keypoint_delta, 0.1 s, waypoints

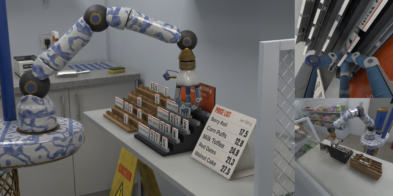R 141 435 1596, 2 100 1, 90 -2 44, 6, tips 0 -14 146, 7 7 145, -7 6 144. Base. Camera 571, -1 24 97, 100 2 0

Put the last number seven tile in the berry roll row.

R499499499489501496515499508t500494500i508503501m492502502 B500499500
